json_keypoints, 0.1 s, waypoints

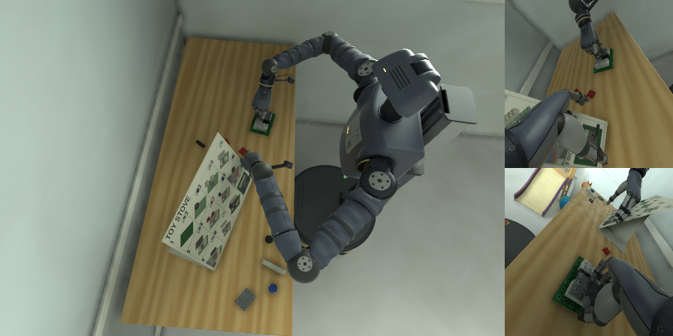R 453 -208 32, 0 0 -100, 13 99 0, 20, tips 16 23 107, 17 70 107, 6 45 63, -10 43 56, -22 42 51. L 454 115 103, 0 0 -100, -42 91 0, 96, tips 15 12 123, 24 -105 124, 6 -106 125, -10 -40 66, -22 -39 60. Base. Camera 429 631 1186, 3 -43 -90, -99 -14 4
{"right": {"points": [453.4, -208.5, 152.3, 450.5, -227.8, 32.3, 455.4, -188.5, 32.4], "thumb": [16.4, 22.9, 106.6], "index": [16.9, 70.2, 107.2], "middle": [6.3, 44.7, 62.9], "ring": [-9.9, 43.4, 55.6], "little": [-21.7, 41.6, 51.0]}, "left": {"points": [454.3, 114.9, 222.6, 430.0, 168.1, 102.9, 478.2, 62.5, 102.4], "thumb": [15.2, 12.5, 122.5], "index": [23.6, -105.5, 124.0], "middle": [6.0, -106.5, 125.4], "ring": [-9.8, -40.2, 66.2], "little": [-21.7, -38.7, 59.7]}, "base": [0.0, 0.0, 0.000]}

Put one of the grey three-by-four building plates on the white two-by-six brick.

{"right": {"points": [452.6, -208.9, 150.4, 450.6, -220.8, 30.3, 453.7, -196.3, 30.4], "thumb": [16.7, 28.9, 105.3], "index": [18.0, 63.2, 104.6], "middle": [6.3, 44.8, 63.0], "ring": [-10.0, 43.7, 55.3], "little": [-21.3, 41.4, 51.5]}, "left": {"points": [454.6, 115.7, 222.7, 430.5, 168.4, 102.7, 478.0, 62.6, 102.7], "thumb": [14.3, 13.2, 122.3], "index": [23.6, -105.9, 123.7], "middle": [6.0, -107.2, 125.3], "ring": [-9.9, -40.1, 65.9], "little": [-21.5, -38.6, 59.7]}}
